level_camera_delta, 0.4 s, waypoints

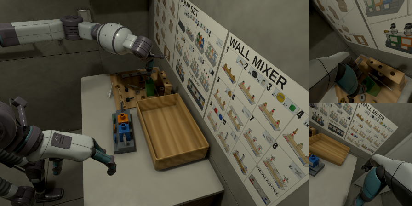R -183 501 264, 1 100 0, 99 -1 12, 119, tips 21 -14 152, 30 130 154, 6 130 154. L -14 662 950, -1 100 0, -13 0 -99, 20, tips 22 -30 154, 23 -86 155, 8 -55 93. Camera 1711, 2 69 72, 100 -2 0

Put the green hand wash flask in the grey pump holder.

R500500500t500500500i500500500m500500500 L502534499501500499501t500500500i500500500m500500500
